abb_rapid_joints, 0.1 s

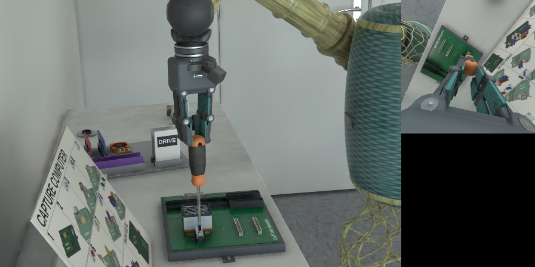R joints 126 -12 71 71 -48 -81 -33, 649 371 249, 1 0 -100, 96 28 1, 24. Torso joints 520. Camera 767 1522 626, -11 -94 -31, -99 12 -3
MoveAbsJ [126.1,-12.2,71.4,70.5,-48.0,-80.6,-33.1], vmax, fine, tool0;
g_MoveTo 23.8;
Set_torso [520.0];

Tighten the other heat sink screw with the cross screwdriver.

MoveAbsJ [127.7,-12.7,69.1,71.0,-45.3,-79.4,-22.2], vmax, fine, tool0;
g_MoveTo 0.0;
